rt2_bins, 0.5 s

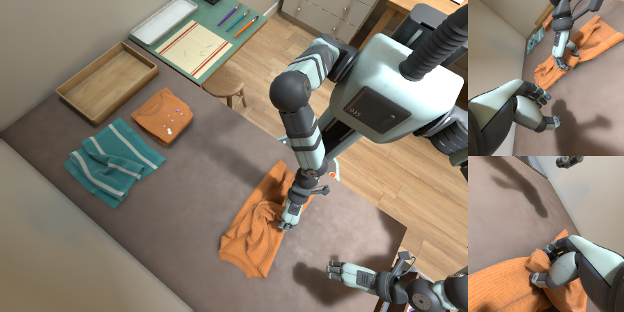R 480 7 797, 3 1 -100, 93 36 3, 39, tips 13 14 104, 18 65 105, 3 66 105, -10 65 102. L 534 189 904, 1 -1 -100, -36 93 -1, 35, tips 13 -15 104, 18 -63 105, 3 -63 105, -11 -64 102. Base. Camera 702 -131 1616, -33 -18 -93, -61 79 7

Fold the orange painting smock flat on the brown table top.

0 129 128 129 128 128 128 47 128 122 128 128 135 128 128 136 128 128 135 128 128 128 128 128 128 128 142 128 128 128 128 128 128 128 128 128 128 128 128 128 128 128
